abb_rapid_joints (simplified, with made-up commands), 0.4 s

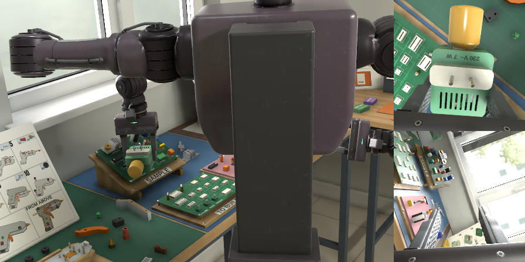R joints 6 52 -31 91 -38 51 127, 442 -127 914, 21 98 5, 23 -10 97, 52. L joints 94 87 -108 120 -78 -4 126, 339 372 896, -3 -3 -100, -6 100 -3, 66. Torso joints 744. Base. Camera -980 -16 1478, 92 16 -36, 15 -99 -6
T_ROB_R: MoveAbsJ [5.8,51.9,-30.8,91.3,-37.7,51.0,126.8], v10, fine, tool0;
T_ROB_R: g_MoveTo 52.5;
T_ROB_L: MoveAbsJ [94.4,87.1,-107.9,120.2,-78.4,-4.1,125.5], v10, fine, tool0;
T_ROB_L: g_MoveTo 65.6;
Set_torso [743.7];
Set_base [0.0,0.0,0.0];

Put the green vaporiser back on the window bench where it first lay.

T_ROB_R: MoveAbsJ [5.6,52.0,-30.4,91.7,-37.7,50.8,127.2], v10, fine, tool0;
T_ROB_L: MoveAbsJ [93.4,95.6,-106.2,115.8,-79.1,-2.2,142.4], v150, fine, tool0;
T_ROB_L: g_MoveTo 55.8;
Set_torso [741.1];
Set_base [-0.1,0.1,0.0];
